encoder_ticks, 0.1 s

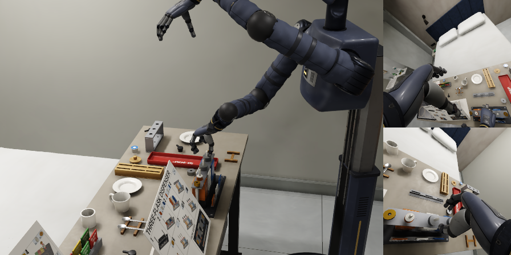R joints 28 12 -52 98 -8 -105 85, 506 -91 198, 1 0 -100, 77 -64 0, 45, tips 15 17 124, 24 77 125, 7 77 125, -10 41 66, -22 39 59. L joints 119 -6 -84 55 -101 91 -119, 591 -109 676, 0 0 -100, -100 0 0, 96, tips 15 12 123, 21 -106 124, 4 -106 125, -13 -107 122, -28 -104 102. Torso joints 891. Base. Camera 755 1643 1183, -11 -89 -45, -99 13 -2
2366,2188,1455,3164,1952,855,3015,45,15,17,124,24,77,125,7,77,125,-10,41,66,-22,39,59,3399,1975,1093,2678,901,3084,697,96,15,12,123,21,-106,124,4,-106,125,-13,-107,122,-28,-104,102,891,0,0,2048

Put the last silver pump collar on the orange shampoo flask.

2373,2268,1472,3228,2017,891,2944,50,15,14,124,24,79,125,7,79,125,-10,40,66,-21,39,59,3399,1972,1093,2675,901,3085,697,96,15,12,123,21,-106,124,4,-106,125,-13,-107,122,-28,-104,102,891,0,0,2048
